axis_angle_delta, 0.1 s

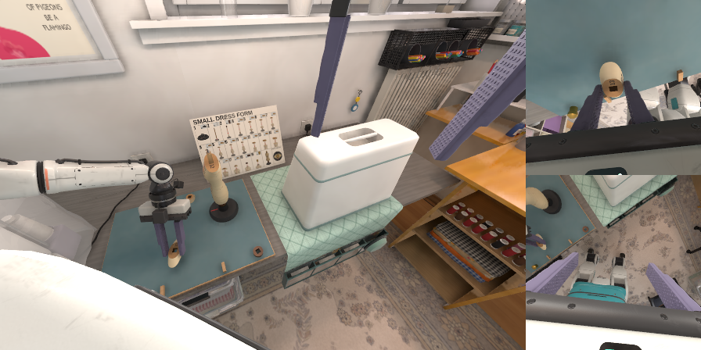R 370 -35 516, 0 0 -100, 0 -100 0, 128. L 261 372 69, -45 -21 -87, 42 -91 0, 40. Base. Camera 146 29 632, 67 25 -70, 35 -94 0

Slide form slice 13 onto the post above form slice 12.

right position: 0.0 0.0 0.0
left position: -0.7 -2.7 3.2; rotation: -0.02 0.03 -1.00 15.8; gripper: 3.5
base: 0.0 0.0 0.0
